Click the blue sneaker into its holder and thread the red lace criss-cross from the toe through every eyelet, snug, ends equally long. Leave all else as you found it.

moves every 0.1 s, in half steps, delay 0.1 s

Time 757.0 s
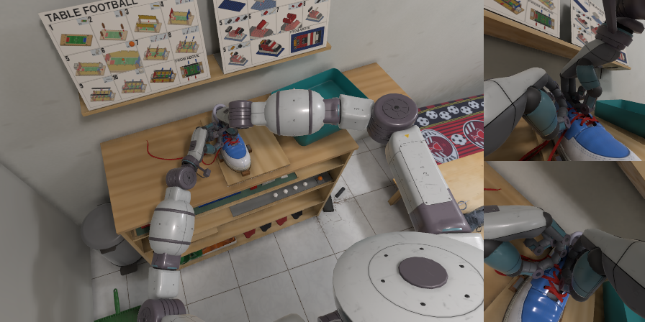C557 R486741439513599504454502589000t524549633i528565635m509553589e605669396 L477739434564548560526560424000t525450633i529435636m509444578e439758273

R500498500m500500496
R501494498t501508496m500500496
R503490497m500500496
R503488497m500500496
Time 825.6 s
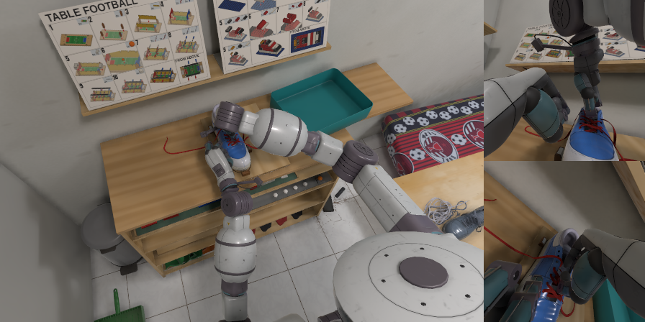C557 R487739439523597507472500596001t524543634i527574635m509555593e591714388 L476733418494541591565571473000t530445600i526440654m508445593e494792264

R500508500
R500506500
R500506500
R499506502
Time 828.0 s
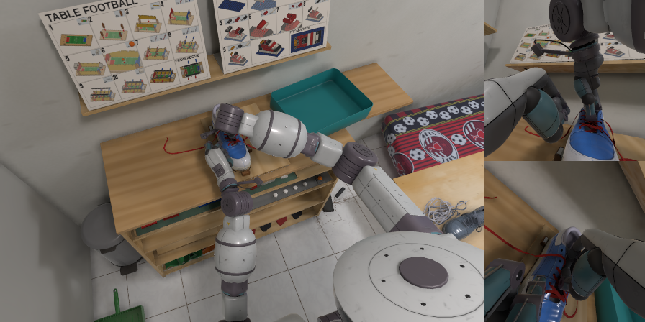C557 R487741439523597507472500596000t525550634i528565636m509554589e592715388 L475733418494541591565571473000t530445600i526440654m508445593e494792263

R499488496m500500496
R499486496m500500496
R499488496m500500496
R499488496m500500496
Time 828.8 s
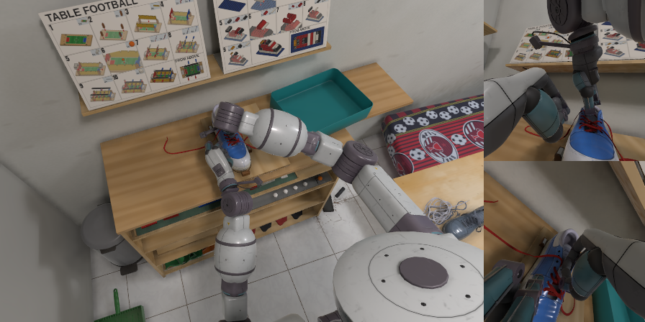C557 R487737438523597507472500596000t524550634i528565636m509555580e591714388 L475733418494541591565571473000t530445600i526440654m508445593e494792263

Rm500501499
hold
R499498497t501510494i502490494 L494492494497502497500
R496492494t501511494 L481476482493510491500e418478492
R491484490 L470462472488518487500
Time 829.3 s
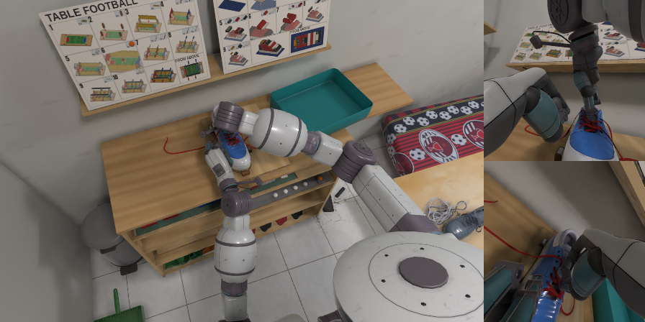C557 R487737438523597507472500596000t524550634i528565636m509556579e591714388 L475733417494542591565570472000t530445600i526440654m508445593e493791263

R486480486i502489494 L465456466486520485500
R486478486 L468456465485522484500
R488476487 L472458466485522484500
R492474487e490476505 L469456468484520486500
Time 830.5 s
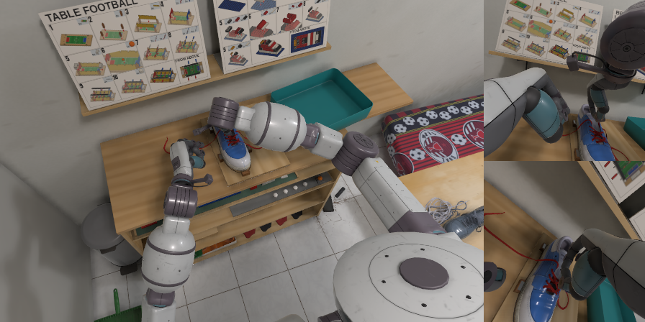C557 R484726432523597507472500596000t525550634i530565636m509556579e589704390 L462712400538558572563541434000t530445600i526440654m508445593e438762254

hold
R506490500497496514500e533498510
R514480503496494530500e557512512
R521476507493494538500e571528509
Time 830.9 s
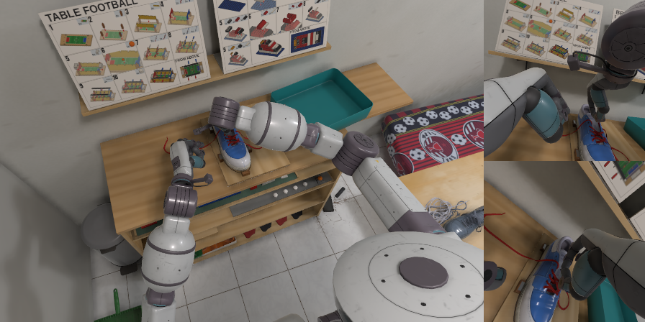C557 R483725432520598506471500596000t525550634i530565636m509556579e591704391 L462712400538558572563541434000t530445600i526440654m508445593e438762254

R520478505493492538500
R516480504493492538500
R515480505493492538500
R515480505493494538500 L500500500
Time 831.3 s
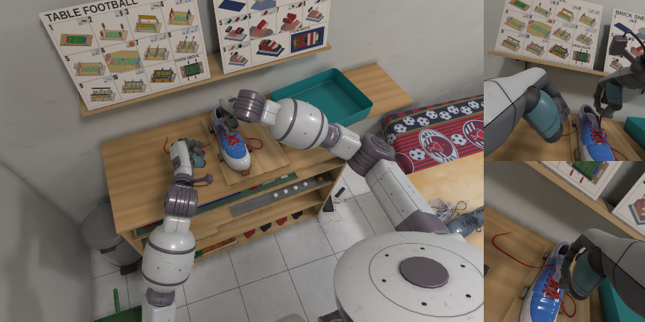C557 R486720433493600502466495594000t525550634i530565636m509556579e605711392 L462712400538558572563541434000t530445600i526440654m508445593e438762254

R517480506493494538500
R516482504493492538500e560544487
R515482505493492538500e559544485
R515482505493492538500e554546481
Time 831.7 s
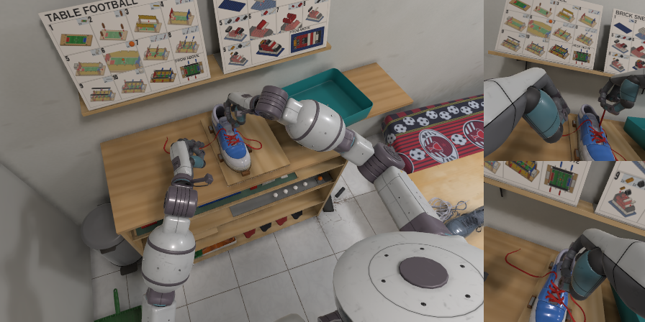C557 R488716433467594497463490593000t525550634i530565636m509556579e617720390 L462712400538558572563541434000t530445600i526440654m508445593e438762254

R515482505493492538500e547548476
R512480502493494538500e540548476
R510478501491494537500e534546476
R507476498487494536500e525542477
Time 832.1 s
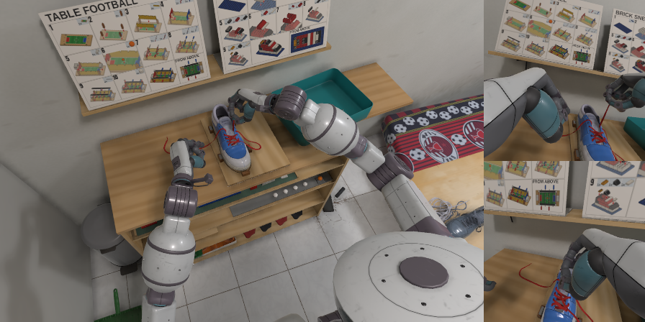C557 R490711434443582490462485591000t525550634i530565636m509556579e627729385 L462712400538558572563541434000t530445600i526440654m508445593e438762254

R505470498485494537500
R504470495485492537500
R502470494485492535500
R502468494485494535500
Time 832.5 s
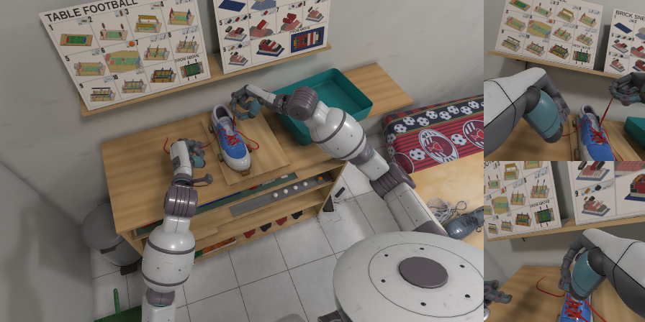C557 R490704433425563480462484591000t525550634i530565636m509556579e631738381 L462712400538558572563541434000t530445600i526440654m508445593e438762254

R499468496485494537500
R499468496485494537500
R500466494485494535500
R501462492486494533500
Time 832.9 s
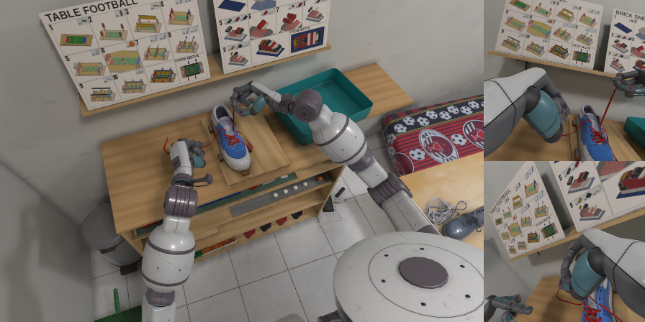C557 R490696431413539471462483591000t525550634i530565636m509556579e630745376 L462712400538558572563541434000t530445600i526440654m508445593e438762254

R501458492486494533500
R501454492485494535500
R499452491485494535500e477526481
R499454491486494533500e473524482
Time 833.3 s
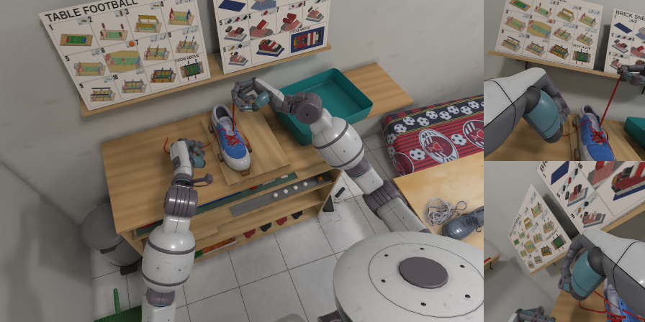C557 R490686429408514464462483591000t525550634i530565636m509556579e626752371 L462712400538558572563541434000t530445600i526440654m508445593e438762254

R499456491487494531500
R500472494493496521500
R499490497
R500498500499500502500
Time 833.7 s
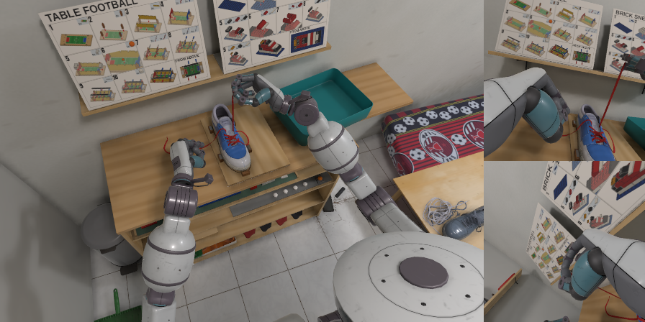C557 R490677428409492460462483591000t525550634i530565636m509556579e621756368 L462712400538558572563541434000t530445600i526440654m508445593e438762254

R500500500
hold
hold
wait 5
R501472496
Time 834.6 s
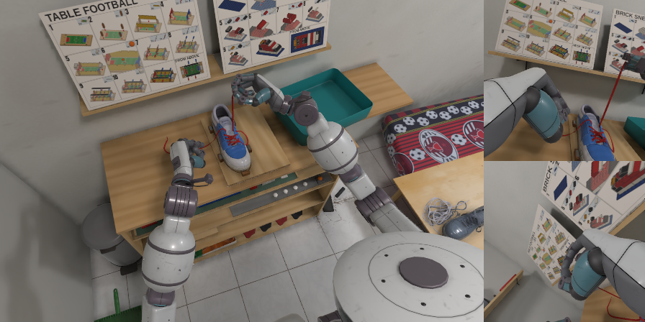C557 R490677428409491460462483591000t525550634i530565636m509556579e620756368 L462712400538558572563541434000t530445600i526440654m508445593e438762254

R501442490499500502500
R501426485
R501430485499500502500
R502430488
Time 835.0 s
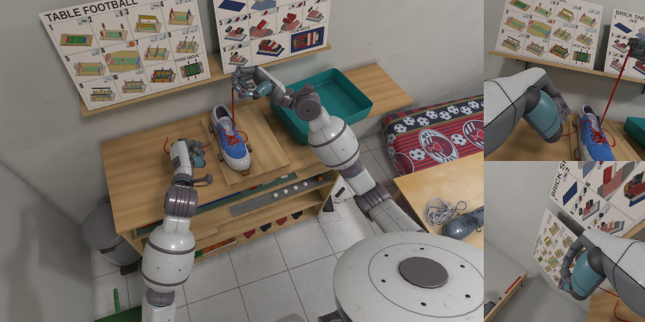C557 R490665426409490460462483591000t525550634i530565636m509556579e619753371 L462712400538558572563541434000t530445600i526440654m508445593e438762254

R502432488499498502500
R500432487499498504500
R500434487
R500448489
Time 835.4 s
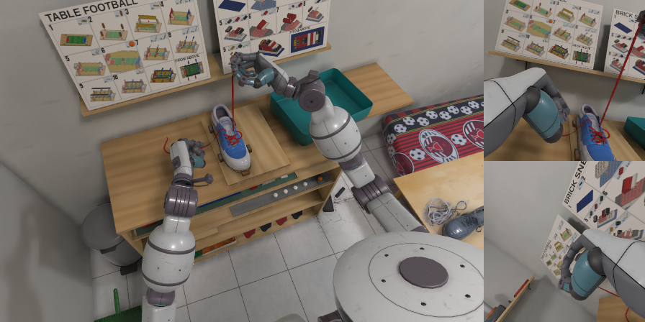C557 R490651423409488460462483591000t525550634i530565636m509556579e615747375 L462712400538558572563541434000t530445600i526440654m508445593e438762254

R503462492
R501476496
R501480498
R499482497
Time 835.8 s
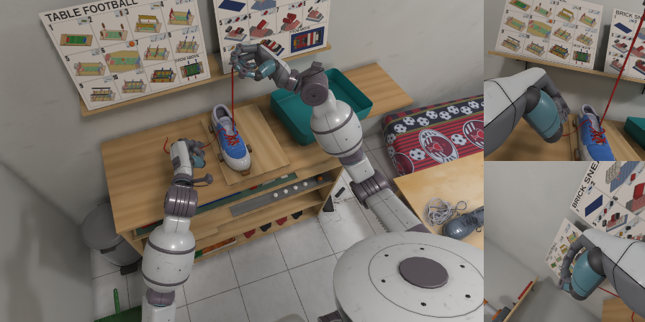C557 R490643422409488460462483591000t525550634i530565636m509556579e613742378 L462712400538558572563541434000t530445600i526440654m508445593e438762254

R501482496
R501482496
R501484496
R501490498
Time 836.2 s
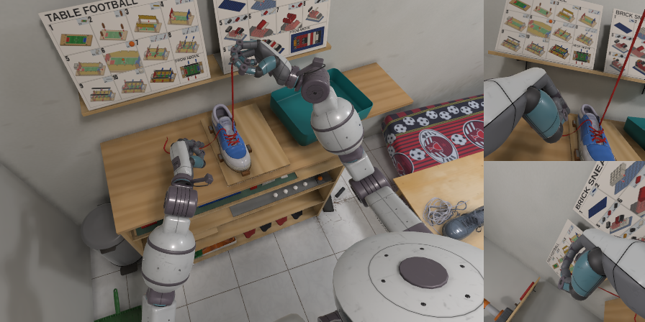C557 R490640421409488460462483591000t525550634i530565636m509556579e612740379 L462712400538558572563541434000t530445600i526440654m508445593e438762254

hold
hold
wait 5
R500496500i500489493
R498492499t501512493
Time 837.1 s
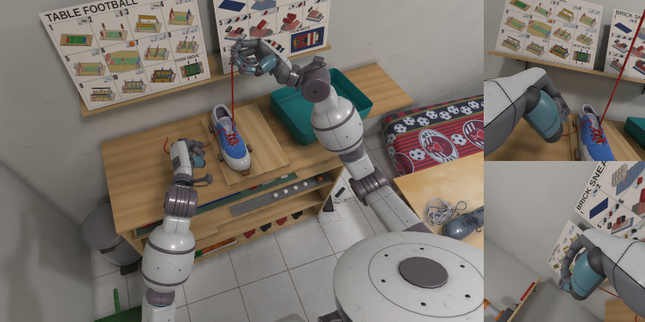C557 R490639421409488460462483591000t525550634i530565636m509556579e612740380 L462712400538558572563541434000t530445600i526440654m508445593e438762254

R499490497
R501492498
R501494498
hold
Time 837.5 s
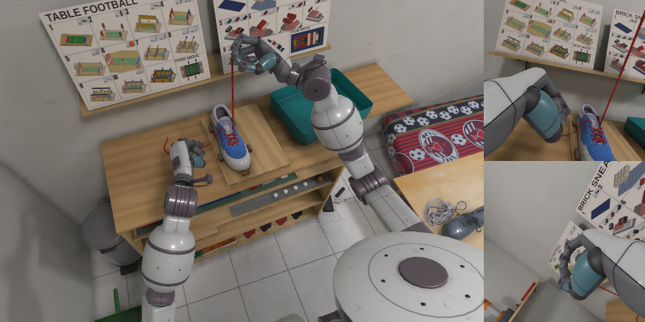C557 R490637421409488460462483591000t527550634i534564636m509556579e611739380 L462712400538558572563541434000t530445600i526440654m508445593e438762254

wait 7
Lt500499506i499493502
Lt498505528i497472505
Lt495530550i496455504
Lt493559546i497446499
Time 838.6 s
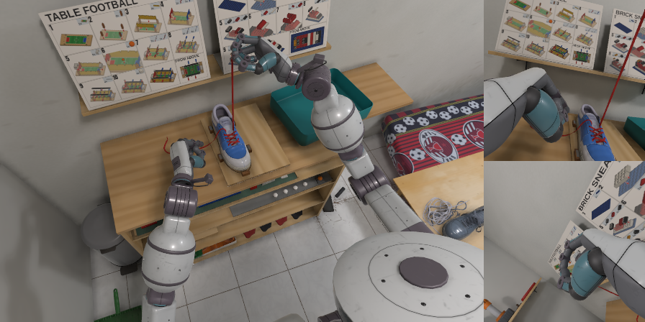C557 R490637421409488460462483591000t527550634i534564636m509556579e611738380 L462712400538558572563541434000t529445608i525432656m508445593e438762254

Lt494562524
Lt497539504i500473494
Lt499516498
Lt499507499
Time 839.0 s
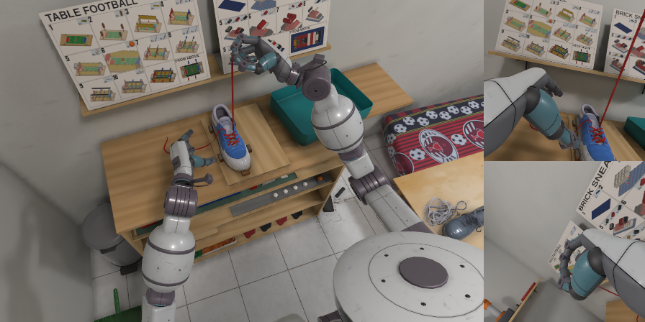C557 R490637421409488460462483591000t527550634i534564636m509556579e611738380 L462712400538558572563541434075t522507653i522378655m508445593e438762254

Li500494498
hold
R500502500498500499500 L498500499499504497500t500494501i499502500
R499512496494500498500t499512493i496491494 L491496495495514496500t500490502i499507501
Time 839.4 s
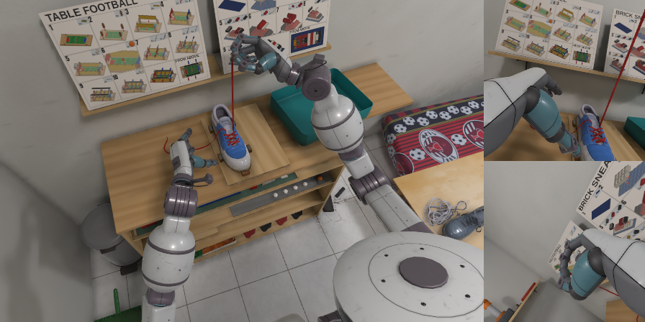C557 R490637421409488460462483591000t527550634i534564636m509556579e611738380 L462712400538558572563541434083t521513652i522375654m508445593e438762254

R496520492491500497500 L484490490490524492500t500487501i500509500
R495526490489500496500 L482486485489530490500t500488501i500507499e435428474
R495526490489500494500t502511494 L481486487487532489500t500489500i500504498
R495526490487500493500 L481488487487532489500t500489500i500505499
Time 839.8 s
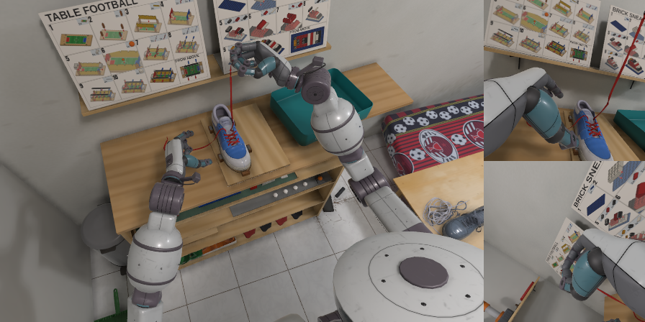C557 R490640419409487461462489592000t523551634i528565636m509556579e611741379 L460710398550560562555534423063t521500653i522387656m508445593e429753251

R495524490487500495500 L483486488489532490500t500490498i500507499
R495528490489500496500 L483488488489532490500t500490493i500509496
R495526490489500494500e508510494 L483488489487532489500t502490486i501510491
R495526490489500494500e508506494 L484486492487532489500t503490482i502510486
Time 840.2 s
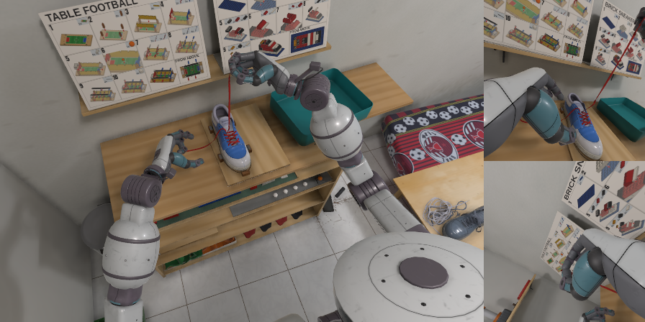C557 R489646417408487462462499592000t523551634i528565636m509556579e611744377 L458708395567560544537524410046t522487651i522395654m508445593e421742250

R497526490489500494500 L487482493489532490500i503509485
R497526490487500495500 L491482495489532490500t500493493i502509490
R495526490487500495500 L491482495490530488500t500492498i502509495
R495526490489500494500 L493480495492520480500t500490500i501510499
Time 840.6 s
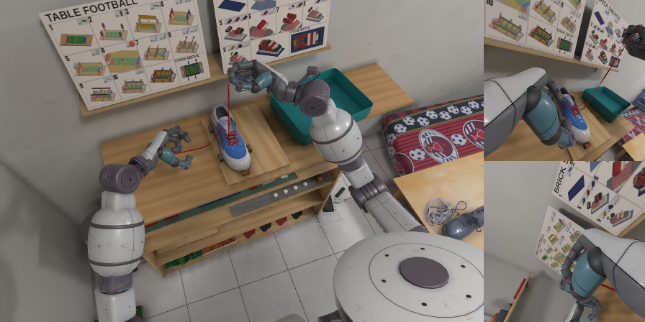C557 R488651415408487463462508592000t523551634i528565636m509556579e613746376 L456705393579558522517513402029t524476634i525409637m508445593e419737257

R495526490489500494500 L495480496495512473500t500492500i501510500
R496524488489500494500 L497478497494506468500i500505500
R496522488489500494500 L499476497495506466500t500496500i501505500
R498514493 L501474498497506467500t500499500i500501500
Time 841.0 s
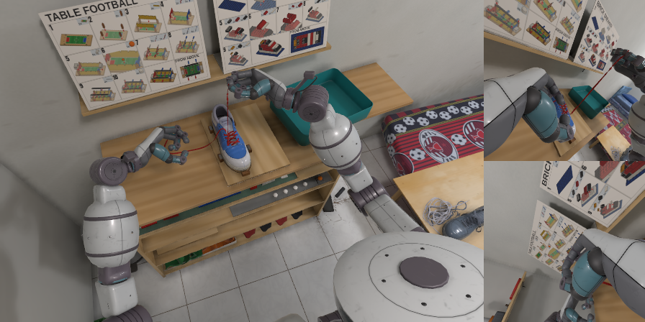C557 R487657413407488464463517591000t523551634i528565636m509556579e612748374 L455700391590543510508507401013t524466634i526420636m508445593e421738263

L502474501498506465500t501503499i501504499m500500499
R499500502 L503472503496506464500t500502500i500501500m500501500
L506474506495506466500t500498500
L513470511497506467500t500496500
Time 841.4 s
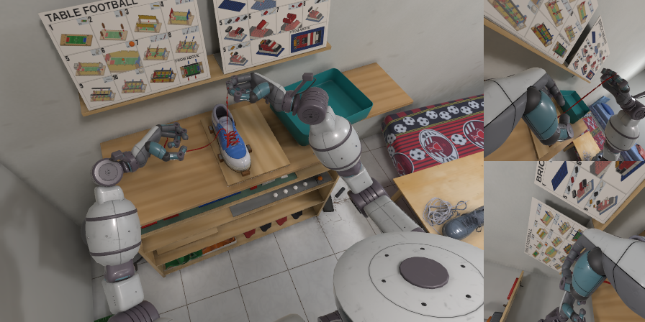C557 R487659412407488465463520591000t523551634i528565636m509556579e612749373 L455693391598520505505503400012t524466633i527423635m509445593e425743266

L520470520500506464500t500499500
L532468535506500453500t500497498i500504498m500500498
L544470548514492443500t500499500i500500499m500499500e579576539
L556470558518488438500t500499500i500501500
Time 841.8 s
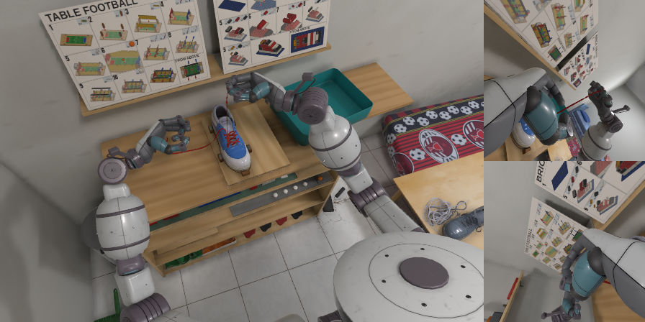C557 R487658412407489465463520591000t523551634i528565636m509556579e612749373 L459685395600493502502502400008t524463633i526423635m509446593e433750273

Rt503510494 L561468560518488438500t500499501i500498501
L564470553515492441500
L562476541513496447500i500499500
L555482524508500454500
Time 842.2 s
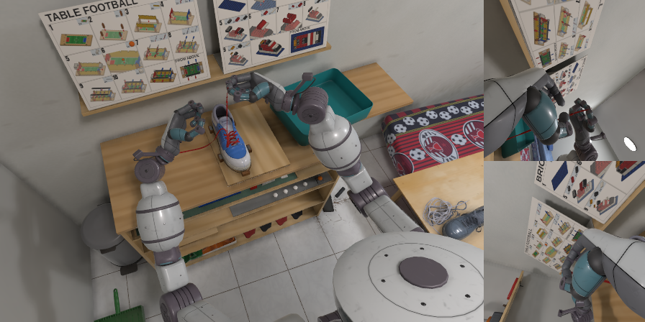C557 R487659412407488465463520591000t523550634i528565636m509556579e612749374 L470677406588452505512511401007t524462634i527423635m509445593e456766284

L552486514506502460500
L550488509505502462500
L548488509506504466500
L530494504503502480500
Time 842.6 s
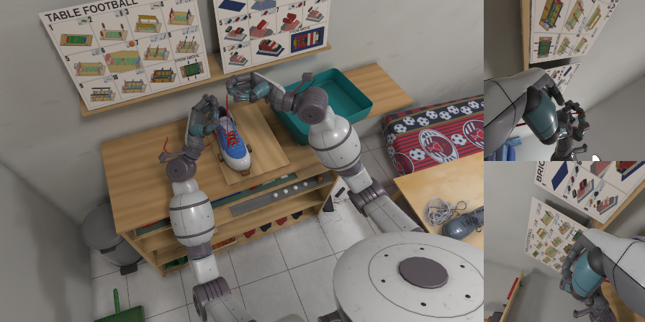C557 R487658412407489465463520591000t523550634i528565636m509556579e612749374 L480672410569428501515512402007t524461634i526423635m509445593e478775291

hold
hold
hold
hold
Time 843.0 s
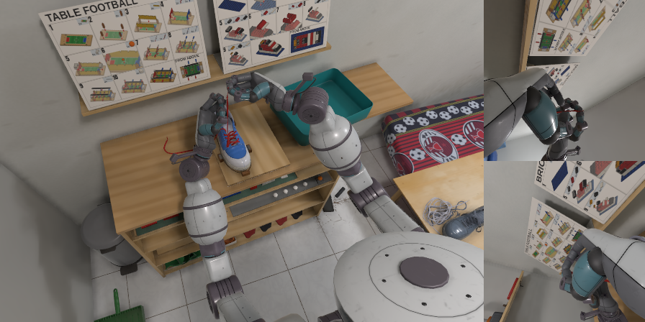C557 R487658412407489465463520591000t523550634i528565636m509556579e612749374 L483671411562422500515512402007t524461634i526423635m509445593e486778293

hold
L502500501
R500500500 L502500501
hold
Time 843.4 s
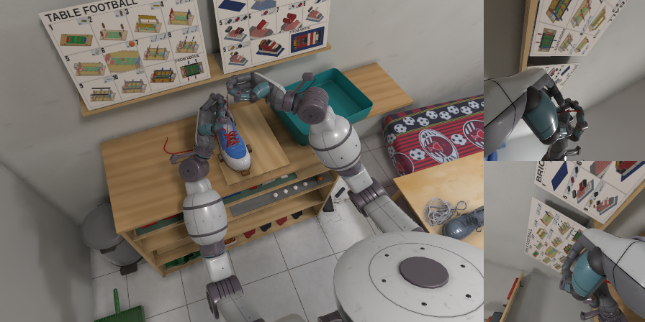C557 R487659412407488465463520591000t523550634i528565636m509556579e612749374 L484671411563422500515512402007t524461634i526423635m509445593e485778293

R502500501
hold
hold
hold
